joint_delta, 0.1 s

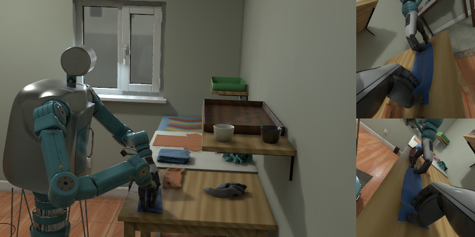R joints 35 45 -37 113 67 -67 -27, 444 -168 16, 0 0 -100, 37 93 0, 23, tips 15 29 124, 21 66 125, 4 68 125. L joints 48 30 -62 118 33 -70 22, 434 27 15, 1 -1 -100, -65 76 -1, 20, tips 15 -32 124, 21 -68 125, 4 -67 125. Torso joints 225. Base. Camera 614 -1772 710, -4 98 -21, 100 4 4

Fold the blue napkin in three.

R471520506540480510533501t500501500i500500499 L494503492516499492498501t500501500i500500500m500501500
